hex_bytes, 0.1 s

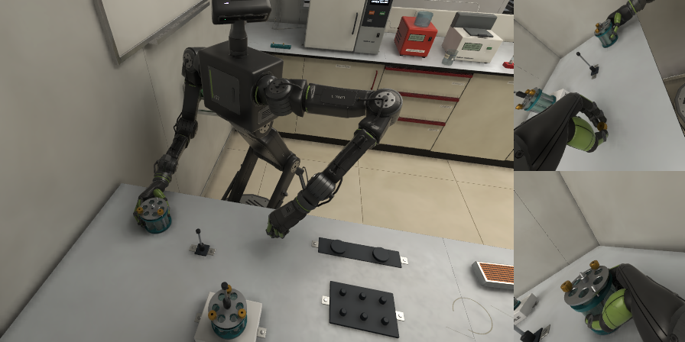R -334 787 600, 44 36 -82, -85 -13 -51, 72, tips 15 10 125, 20 103 125, 4 91 126, -13 93 123, -27 93 108. L 85 774 536, 1 100 -1, 96 0 29, 10, tips 15 -35 124, 23 -59 125, 5 -60 124, -10 -40 59, -21 -40 53. Base. Camera 824, 1 69 73, 100 -1 0

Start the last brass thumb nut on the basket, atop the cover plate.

8008008008008008006868008008008008008008008008008008008008008008007EC7357D97F87FF737FFF800800800800800800800800800800800800800800800800800800
